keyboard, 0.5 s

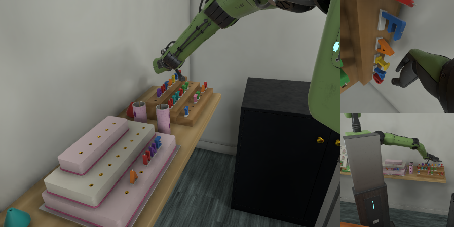R -20 350 1081, 36 26 90, -91 32 27, 11, tips 15 28 124, 15 65 125, 6 43 74, -10 40 66. Base. Camera 478, -2 48 88, 100 4 0

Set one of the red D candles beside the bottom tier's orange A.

> d18 r8 w12 k26 q3 j16 x1
